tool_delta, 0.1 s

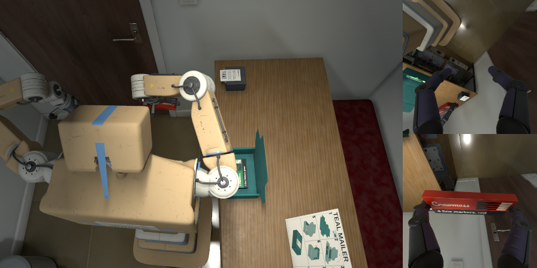R -210 1131 635, 3 94 33, -99 0 10, 126, tips 0 -81 142, 0 80 142. L -506 1097 563, 16 98 13, -64 0 77, 72, tips 0 45 146, 0 -44 147. Base. Camera 1501, -2 92 39, 100 3 0

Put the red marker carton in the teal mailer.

R500500499t500514506i500478507 L501500500500500500501t500500500i500500500 B500501497
